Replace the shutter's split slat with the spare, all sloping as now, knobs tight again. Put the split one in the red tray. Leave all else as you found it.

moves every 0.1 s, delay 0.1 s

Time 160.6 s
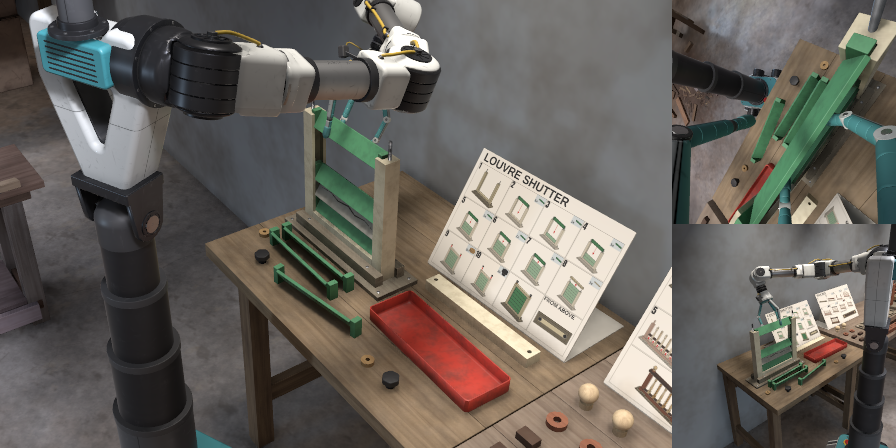C535 R506727661459587472571549550088t500453699i546527699m456527699e530659589

R498497500t500505500
R498497499t500505500
R499496499t500505500
Rt500505500
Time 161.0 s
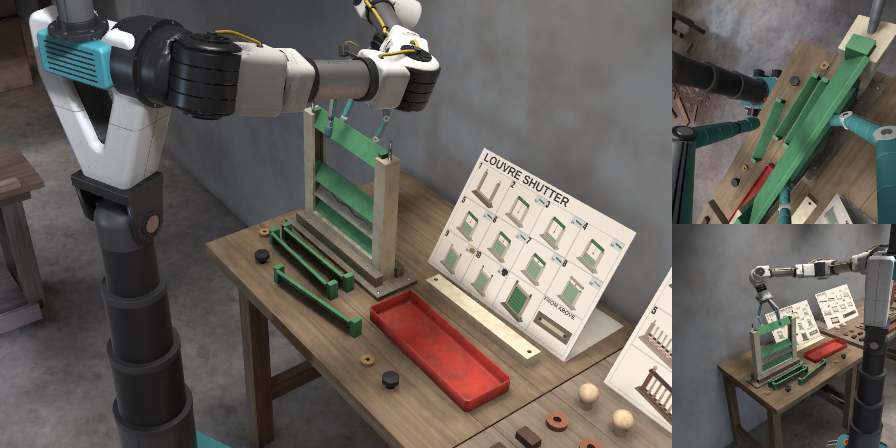C535 R505727661459587472571550550085t500460699i546528699m455527699e530659589

Rt500504500
R498497500t500504500
R498497500t500504500
R498497500t500504500
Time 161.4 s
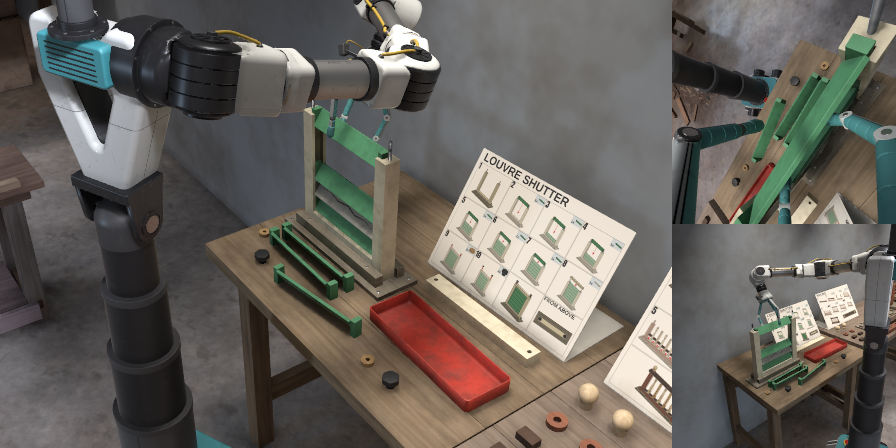C535 R506726661459587472571550550081t500465699i546528699m455527699e530659589

R499497500t500504500
R499497500t500504500
Rt500504500
R498497499t500504500
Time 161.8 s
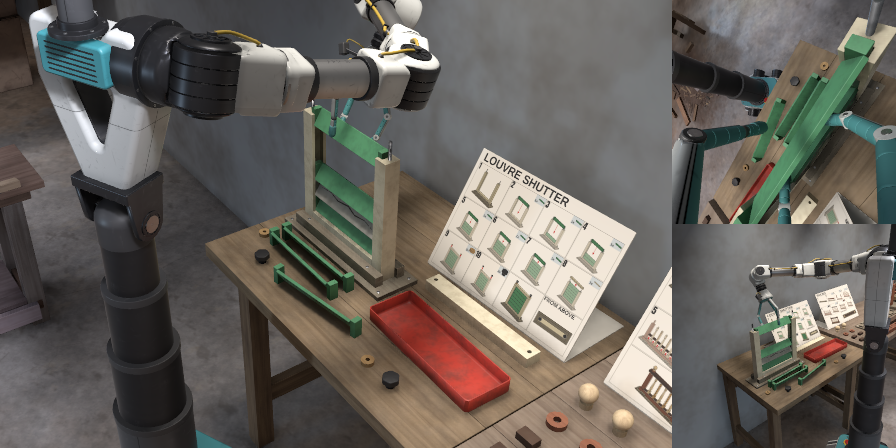C535 R506726662459587472571550550077t500471699i546527699m455527699e530659590

R498497499t500504500
R498496499t500504500
Rt500504500
R499497499t500504500
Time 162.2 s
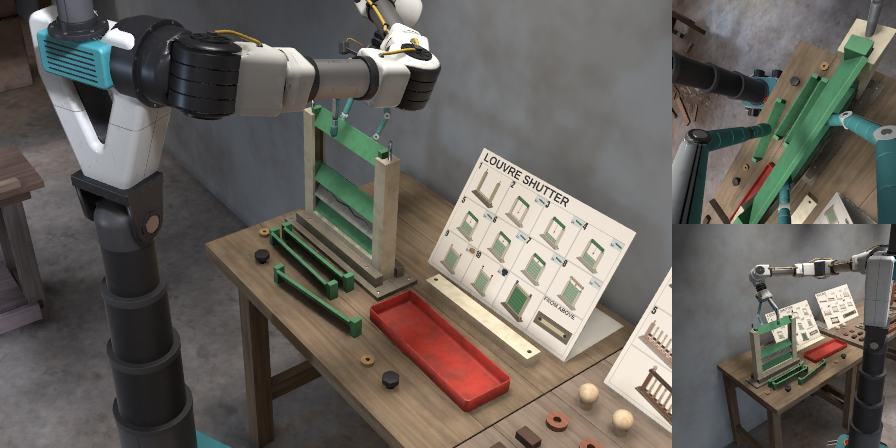C535 R506725662459587472571550550074t500476699i546527699m455527699e530658590

R499497500t500504500
R499497500t500504500
R498497500t500504500
R498497499t500504500
